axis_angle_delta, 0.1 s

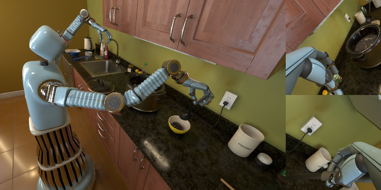R 627 -623 313, 0 -23 -97, 82 -56 13, 11, tips 16 74 126, 24 105 127, 6 98 125, -11 96 122, -27 99 106. L 530 311 419, 0 0 -100, -71 71 0, 46, tips 16 -58 127, 25 -120 127, 6 -121 127, -11 -121 123, -27 -124 106. Camera 25 -849 652, 58 63 -52, 78 -61 13

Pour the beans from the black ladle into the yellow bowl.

right position: -1.6 -2.8 -1.6; rotation: 0.78 -0.44 -0.44 11.3; gripper: 0.0; thumb: 0.3 1.2 -0.4; index: -0.2 -1.5 -0.4; middle: 0.0 -0.3 -0.2; ring: 0.0 0.0 0.0; little: 0.0 0.0 0.0
left position: 0.0 0.0 0.0; thumb: 0.0 0.0 0.0; index: 0.0 0.0 0.0; middle: 0.0 0.0 0.0; ring: 0.0 0.0 0.0; little: 0.0 0.0 0.0
